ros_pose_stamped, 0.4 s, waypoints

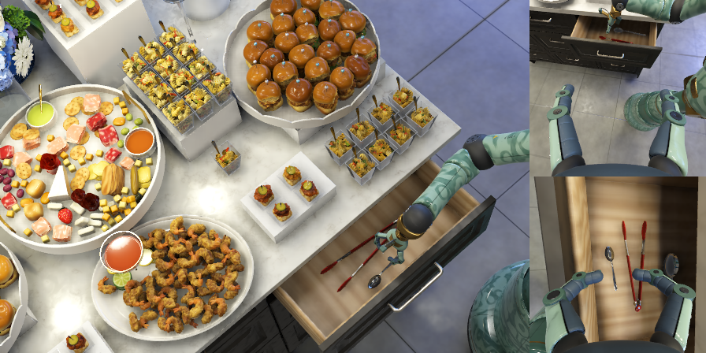R 422 -337 189, 44 -17 -88, 0 -98 19, 26, tips 0 -19 85, 0 18 85. L 285 92 475, 14 -74 -66, -99 -12 -7, 83, tips 0 50 96, 0 -49 97. Camera 889 126 1974, -19 -41 -89, -76 63 -13
right_pose: {position: {x: 0.4218, y: -0.3368, z: 0.1886}, orientation: {x: 0.970, y: 0.020, z: 0.225, w: 0.092}}
right_gripper: {position: 0.0261}
right_thumb: {thumb_x: 0.0000, thumb_y: -0.0188, thumb_z: 0.0850}
right_index: {index_x: 0.0000, index_y: 0.0182, index_z: 0.0850}
left_pose: {position: {x: 0.2855, y: 0.0923, z: 0.4746}, orientation: {x: 0.673, y: -0.613, z: 0.330, w: 0.249}}
left_gripper: {position: 0.0832}
left_thumb: {thumb_x: 0.0000, thumb_y: 0.0497, thumb_z: 0.0964}
left_index: {index_x: 0.0000, index_y: -0.0494, index_z: 0.0967}

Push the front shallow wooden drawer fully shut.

right_pose: {position: {x: 0.4248, y: -0.3220, z: 0.1926}, orientation: {x: 0.968, y: 0.026, z: 0.222, w: 0.113}}
right_gripper: {position: 0.0160}
right_thumb: {thumb_x: 0.0000, thumb_y: -0.0128, thumb_z: 0.0850}
right_index: {index_x: 0.0000, index_y: 0.0132, index_z: 0.0850}
left_pose: {position: {x: 0.2853, y: 0.0921, z: 0.4748}, orientation: {x: 0.673, y: -0.613, z: 0.331, w: 0.249}}
